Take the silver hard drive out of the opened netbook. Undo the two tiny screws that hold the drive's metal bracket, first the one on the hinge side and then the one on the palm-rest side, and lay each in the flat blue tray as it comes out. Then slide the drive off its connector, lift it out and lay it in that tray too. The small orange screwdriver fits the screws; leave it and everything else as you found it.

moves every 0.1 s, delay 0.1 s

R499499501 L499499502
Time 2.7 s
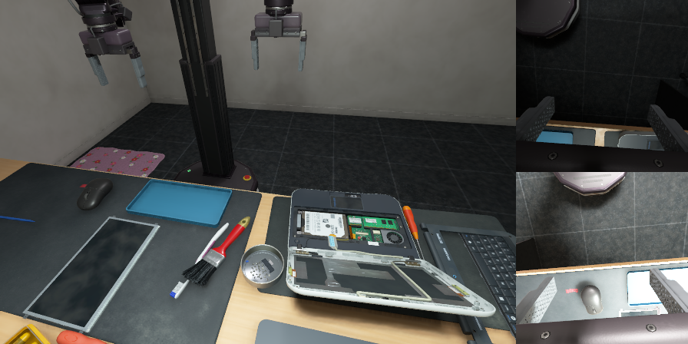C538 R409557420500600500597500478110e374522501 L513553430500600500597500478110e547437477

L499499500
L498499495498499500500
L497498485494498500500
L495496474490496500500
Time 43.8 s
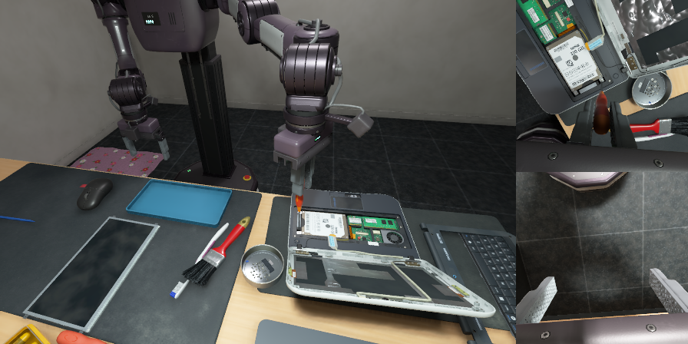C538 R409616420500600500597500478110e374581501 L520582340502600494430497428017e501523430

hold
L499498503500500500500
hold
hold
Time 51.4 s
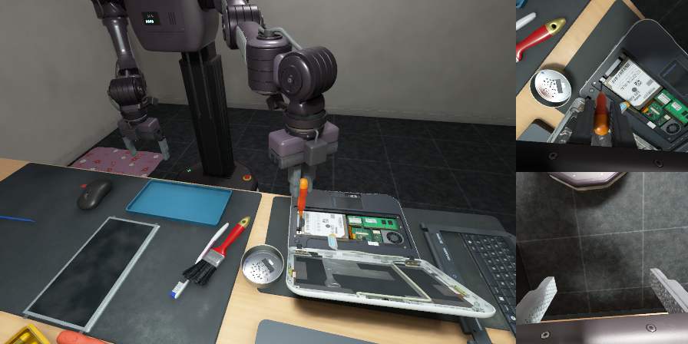C538 R409616420500600500597500478110e374581501 L520584340502600493585502553017e491526428

L500500504499441504500e501498500
L500500504499441504500e501498500
L499500504499441504500e501499500
R499500501 L499500504499441504500e502498499
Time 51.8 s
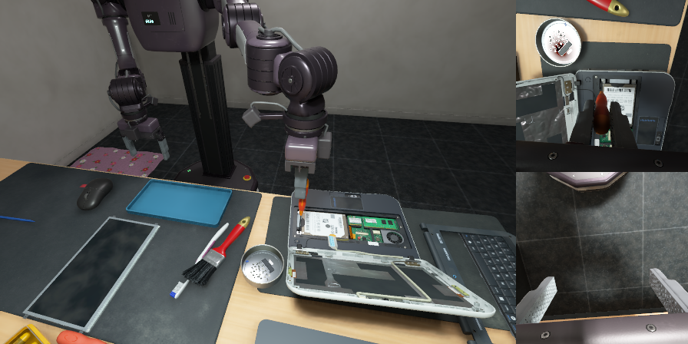C538 R409616420500600500597500478110e374580501 L520584340501600493512507599017e491525428

L499500504499442504500e501497499
L499500504500442504500e501497500
L499500504500445503500e502496499
L499500504500466502500e501495499
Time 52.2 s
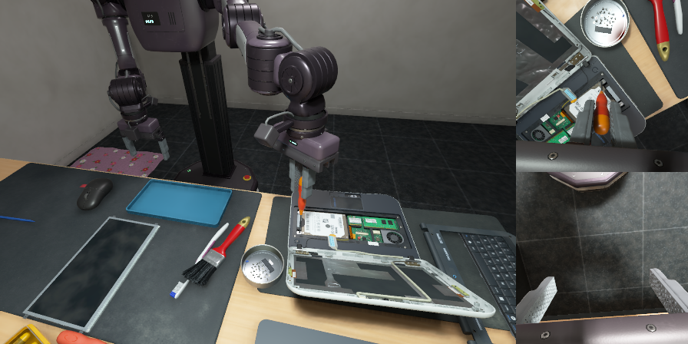C538 R409616420500600500597500478110e374581501 L520584340502600493430506572017e491525428

hold
hold
L498500505501500500500
hold
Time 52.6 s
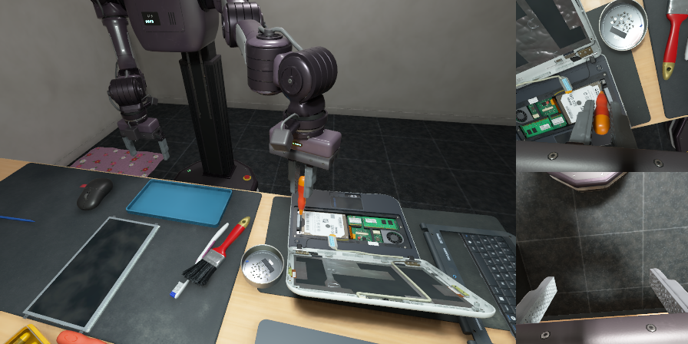C538 R409616420500600500597500478110e374581501 L520584340502600493418506556017e491525428

hold
L499497505
L499495505
L498493505
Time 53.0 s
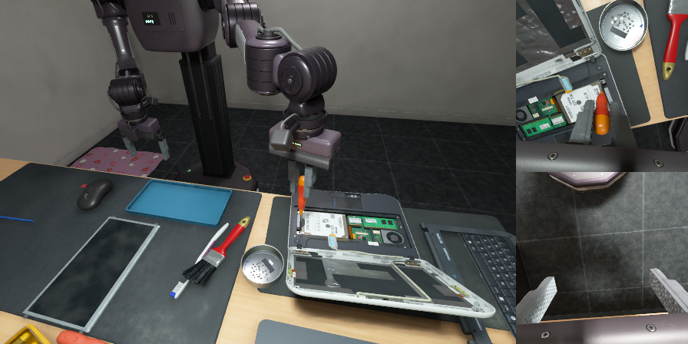C538 R409616420500600500597500478110e374581501 L520584340502600493417506556017e491525428

L498492505
L498493504
hold
hold
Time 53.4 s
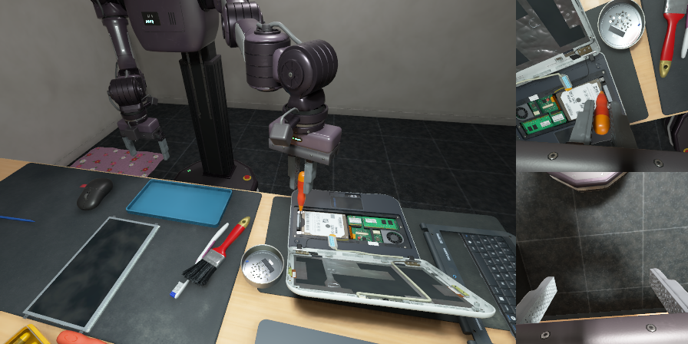C538 R409616420500600500597500478110e374581501 L520582340502600494418505556017e491525428

hold
hold
L499498503500525499500
L499499503501550497500
L500499503501558496500
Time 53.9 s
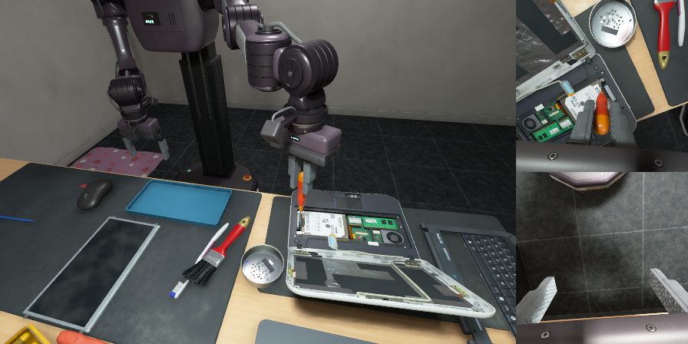C538 R409616420500600500597500478110e374581501 L520582340501600494435506576017e491526428

L499499503501558496500
L499499503501558497500
L499499503501558497500
L499498502501558497500
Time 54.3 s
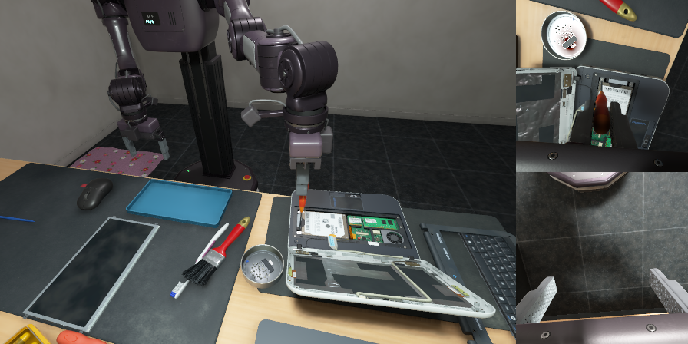C538 R409616420500600500597500478110e374581501 L520582340502600494519506598017e494533431

L499499502502558497500
L499498502501558497500
L499499503501558497500e509484498
L498499503501558497500
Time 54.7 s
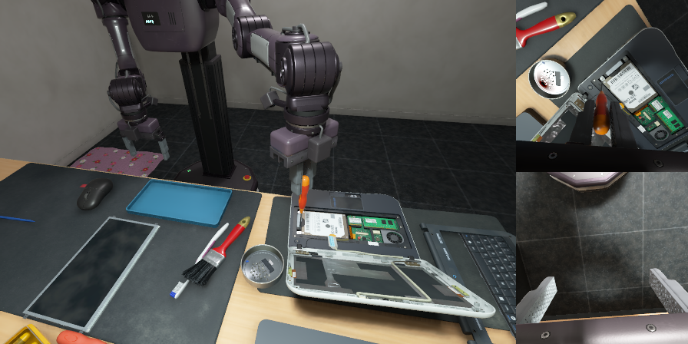C538 R409616420500600500597500478110e374581501 L520582340502600494588501547017e497532431

L498498503501558497500
L498498503501558497500e504481497
L498498503501559497500e501490499
L499498504501558497500e499498499
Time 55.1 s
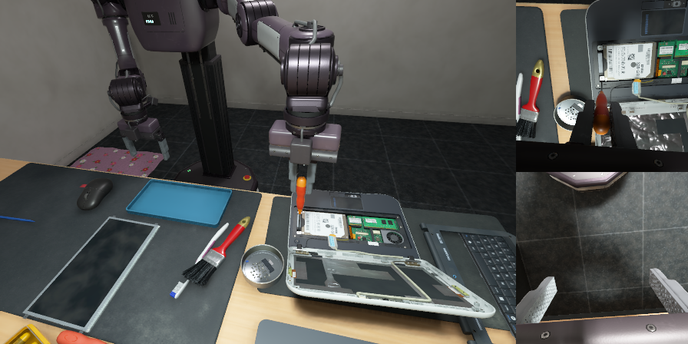C538 R409616420500600500597500478110e374581501 L520582340501600495592497461017e500524430

L499498503501558497500e498500500
L498499503501559497500e498499500
L498499503501559497500e498498500
L498499504500558497500e500498499
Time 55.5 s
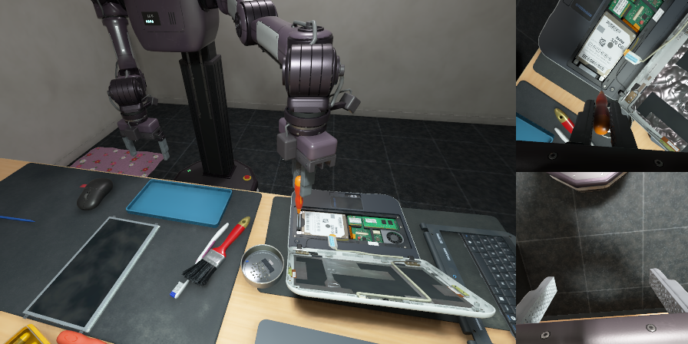C538 R409616420500600500597500478110e374581501 L520582339501600495527495404017e500524430

L498498504500558497500e500500500
L499498504500559497500e499499498
L499498504501555497500e499496499
L499499504500534498500e500495498
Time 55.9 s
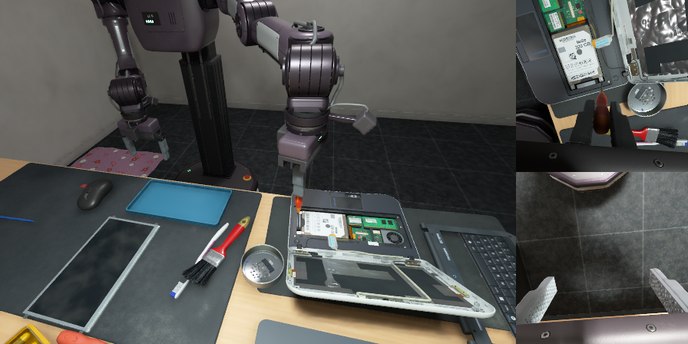C538 R409616420500600500597500478110e374581501 L520582340501600495442496418017e500524430

L498498503500512499500e499496499
hold
hold
L498501504
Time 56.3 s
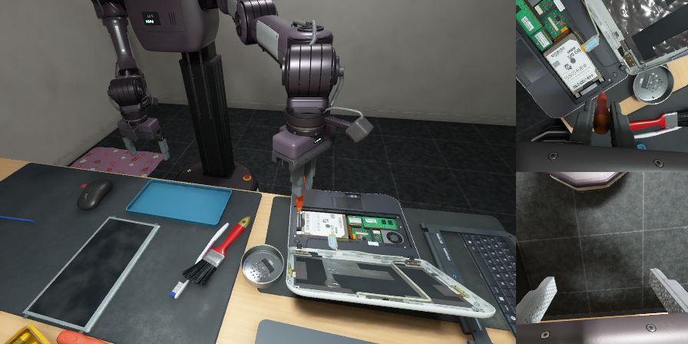C538 R409616420500600500597500478110e374581501 L520582339501600495427498432017e500523430

L498504504e498503500
L498504505e498508501
L498502505499498500500e499510502
L498502505500489501500e497508501
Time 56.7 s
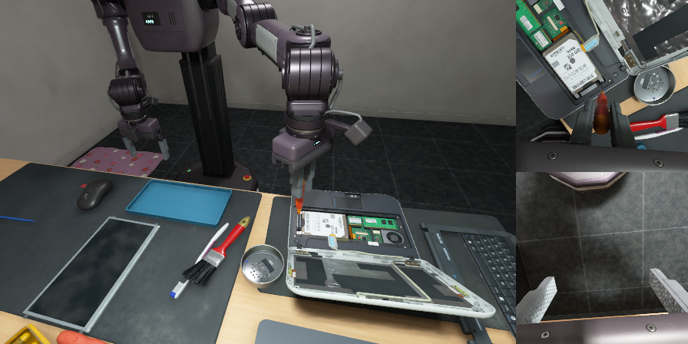C538 R409616420500600500597500478110e374581501 L520583340501600495427497431017e499526430

L498502504500478501500e496506500
L497502504500470501500e495507500
L498502504500465502500e494506500
L498502504500461503500
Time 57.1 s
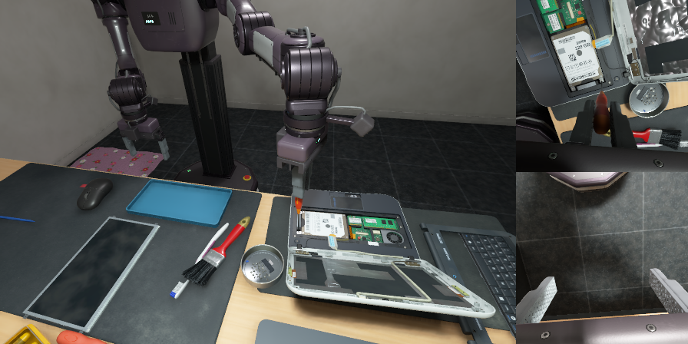C538 R409616420500600500597500478110e374581501 L520583340502600494456496410017e498530431

L498502504500457503500
L498502504500455502500
L498502504500453503500
L498502503500451503500
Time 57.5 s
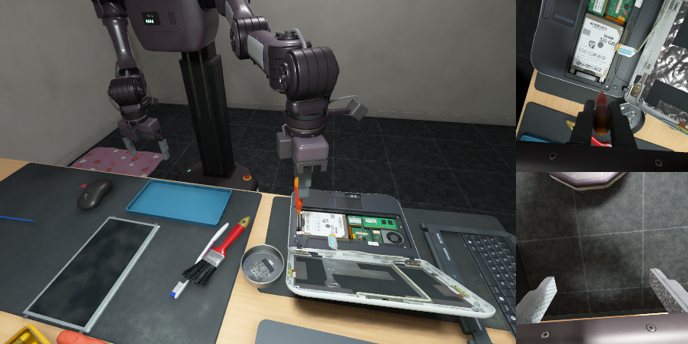C538 R409616420500600500597500478110e374580501 L520583340502600494519494402017e495533431

L498502503500450503500
L498502503500449503500
L498502503499447503500
L498502504499445503500e497486495
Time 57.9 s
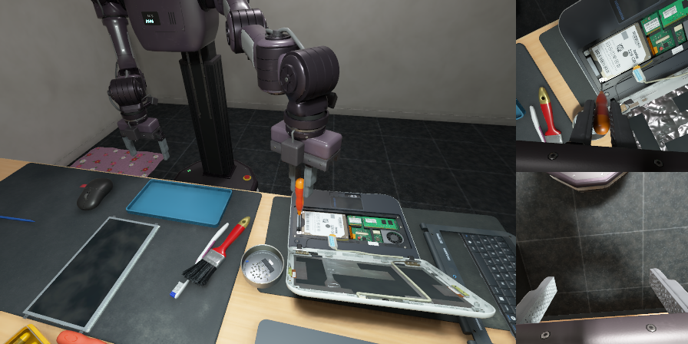C538 R409616420500600500597500478110e374580501 L520583340502600495582496442017e493528429

L498502504499444503500e499492497
L498502503499444504500e501496499
L498502503499443504500e501499500
L499502504499443503500e500499500
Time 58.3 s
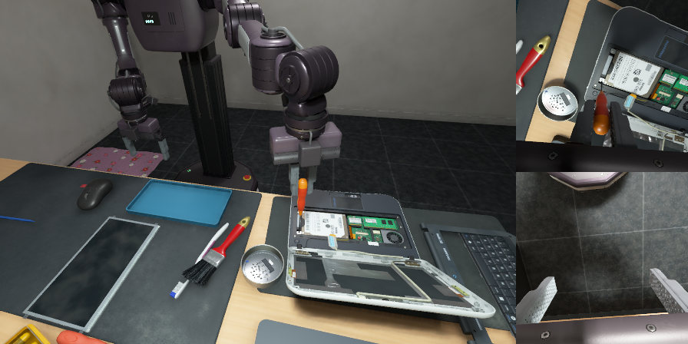C538 R409616420500600500597500478110e374581501 L520583340502600495597500522017e492525428

L499502504499444503500e499498500
L499502504499444503500e501498499
L499502504500444503500e501498500
L498502504500443503500e500498500
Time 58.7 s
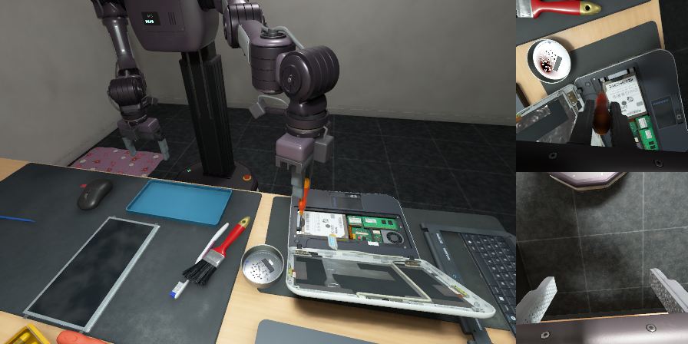C538 R409616420500600500597500478110e374581501 L520583340501600494548504588017e492525428

L499502504500443503500e501497500
L498502504500444503500e500497500
L499502505499444503500e500498499
L498502505499444503500e499499499
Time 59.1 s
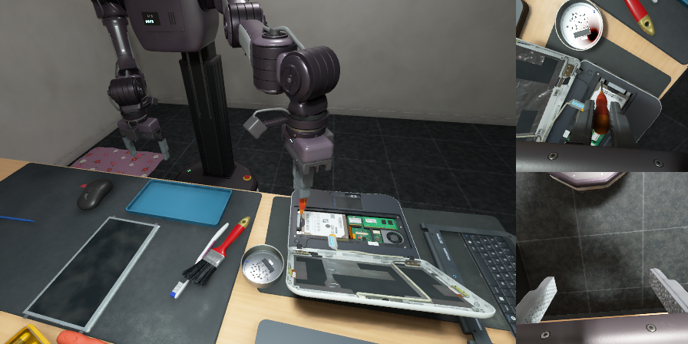C538 R409616420500600500597500478110e374581501 L520583340501600494465506594017e492525428

L498502505500447503500e500500500
L498502504501467502500e501500501
L498502504501488501500e502498500
Le500498500
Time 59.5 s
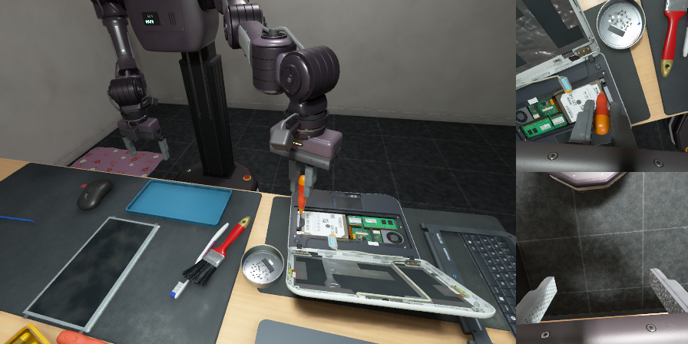C538 R409616420500600500597500478110e374581501 L520583340501600495418504557017e492526428

hold
hold
hold
hold
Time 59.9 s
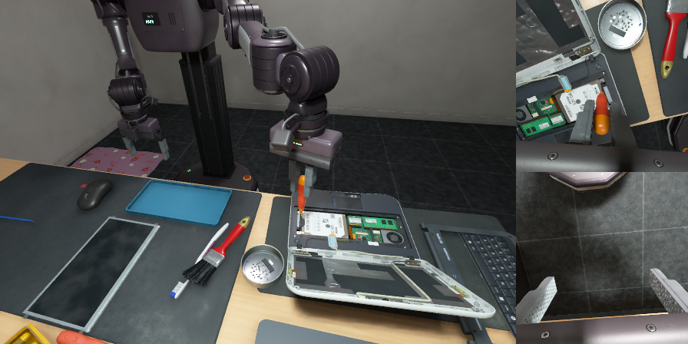C538 R409616420500600500597500478110e374581501 L520583340501600495417504556017e492526428

hold
hold
hold
hold
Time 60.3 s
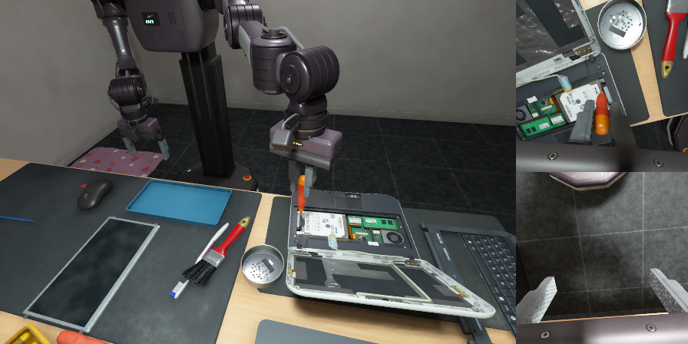C538 R409616420500600500597500478110e374581501 L520583340501600495418504556017e492526428

hold
hold
L499498504
L499494503500504500500
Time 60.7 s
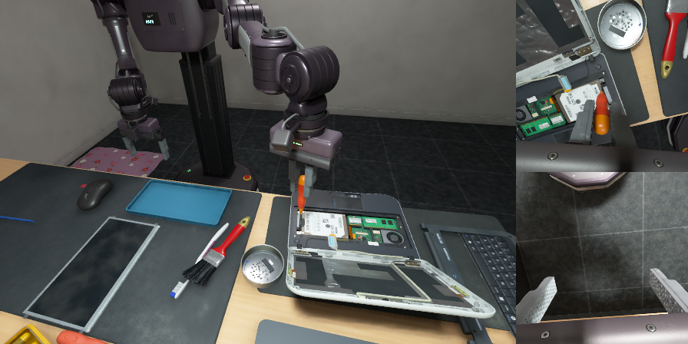C538 R409616420500600500597500478110e374581501 L520583340501600495418504556017e492526428

L499494502500525499500
L499496503501547497500
L499497504501557497500
L499498504501558497500
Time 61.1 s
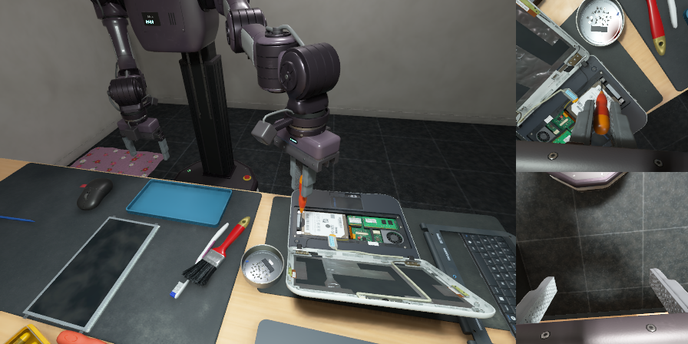C538 R409616420500600500597500478110e374581501 L520582339502600495454505588017e493528429

L499499503500558498500
L498499503501558498500
L499498503501558497500
L499498503501558497500
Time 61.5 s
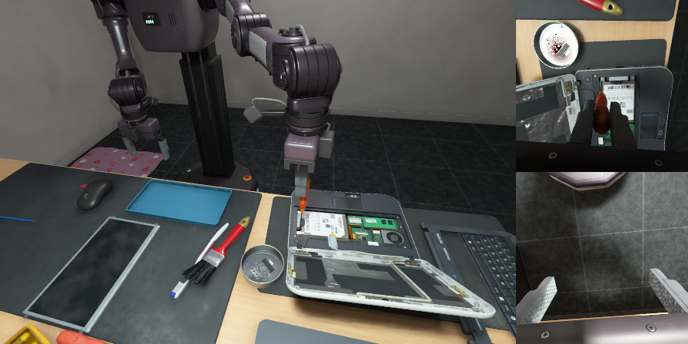C538 R409616420500600500597500478110e374581501 L520582340501600495540504592017e496531431

L498498503501558498500
L498498504501559498500
L498498504500558497500e502492498
L498498504500558497500e499503500
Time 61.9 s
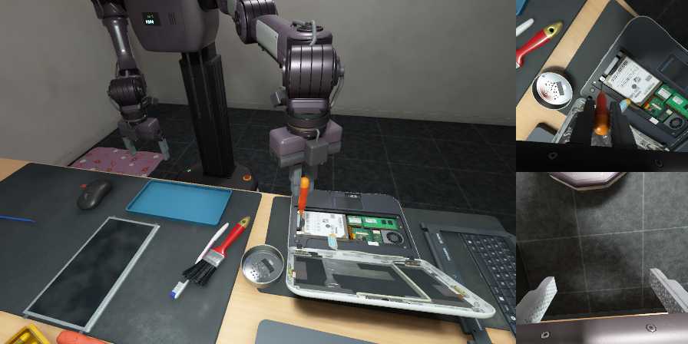C538 R409616420500600500597500478110e374581501 L520582339501600495597500526017e499523430

L498499504501558497500e498502500
L498498503501558497500e497499498
L498498504501559497500e499497499
L498498504500559497500e501497500
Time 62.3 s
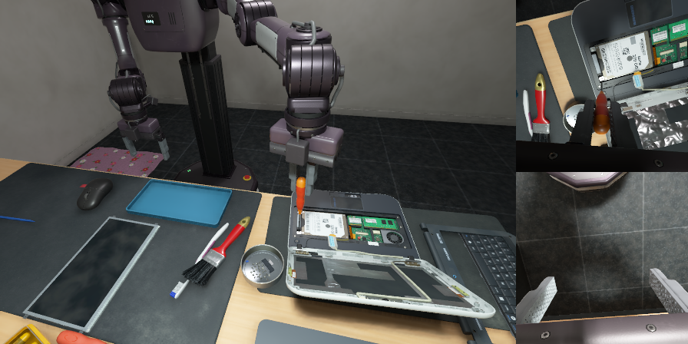C538 R409616420500600500597500478110e374581501 L520582339501600495581496441017e499524430

L499498504500558497500e500499499
L499498504501558497500e499499500
L498498504501559497500e499497499
L498498503500559497500e499497498
